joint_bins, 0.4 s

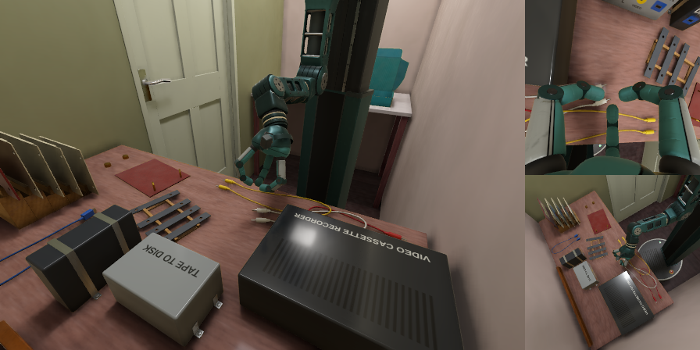R joints -10 -6 105 36 -68 86, 453 112 105, 47 -2 -88, -2 -100 1, 23, tips 0 -22 136, 16 9 136, -16 9 136. Torso joints 812. Base. Camera 792 462 438, -62 -59 -52, -70 72 1

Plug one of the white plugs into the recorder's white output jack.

114 153 90 93 125 191 36 128 129 129 130 129 129 126 129 129 128 128 128 128
